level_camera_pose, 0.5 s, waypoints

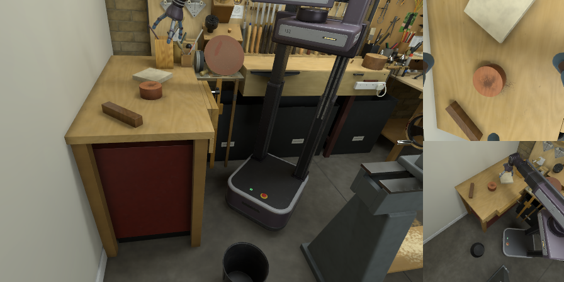R -208 273 1346, -35 93 8, 89 36 -28, 142, tips 0 -82 147, 71 41 147, -71 41 147. Camera 1473, 4 57 82, 100 -7 0
R448568587465593508589536472142t500500500i500500500m500500500

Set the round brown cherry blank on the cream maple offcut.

R426566560457590503590543495142
